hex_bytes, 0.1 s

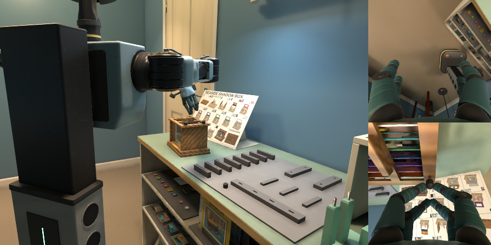R 50 198 1220, 35 93 14, -37 0 93, 11, tips 19 -13 131, 19 14 131, -19 7 131, -19 -4 131. L -560 71 1184, 0 100 0, 94 0 -34, 112, tips 19 66 131, 19 -66 131, -19 -66 131, -19 66 131. Base. Camera 1203, 0 21 98, 100 -2 0

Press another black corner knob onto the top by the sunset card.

80B7FA80E800800800FFF800800800800800800800800800800800800800800800800800800000800800800800800800800800800800800800800800800
